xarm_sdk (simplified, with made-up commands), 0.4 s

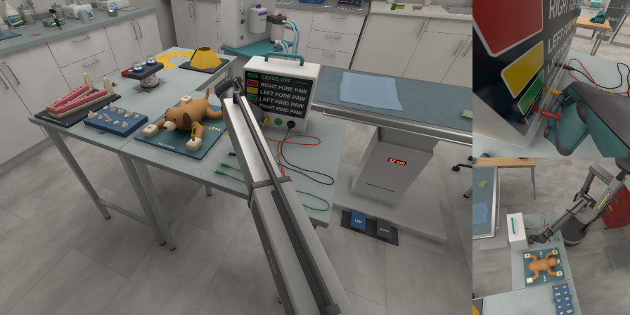R 886 73 882, 53 0 -85, -33 -92 -21, 0, tips 15 38 104, 19 56 103, 7 33 70, -8 28 65, -17 31 57. Base. Camera 36 169 1438, 74 -2 -67, -3 -100 0
arm.set_servo_cartesian([886.0, 72.9, 882.0, -166.2, -29.3, -26.6])
arm.set_gripper_position(0)
arm.move_thumb(14.6, 37.6, 104.3)
arm.move_index(19.2, 56.3, 103.0)
arm.move_middle(7.2, 32.9, 70.2)
arm.move_ring(-7.7, 28.5, 64.7)
arm.move_little(-17.0, 30.9, 56.7)
base.move(0.0, 0.0, 0.0)

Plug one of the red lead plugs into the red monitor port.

arm.set_servo_cartesian([897.7, 68.7, 882.8, -166.3, -29.2, -26.4])
arm.move_thumb(21.3, 61.8, 84.3)
arm.move_index(24.6, 34.3, 83.7)
arm.move_middle(6.6, 32.8, 70.9)
arm.move_ring(-7.9, 28.5, 64.3)
arm.move_little(-16.2, 31.0, 58.0)
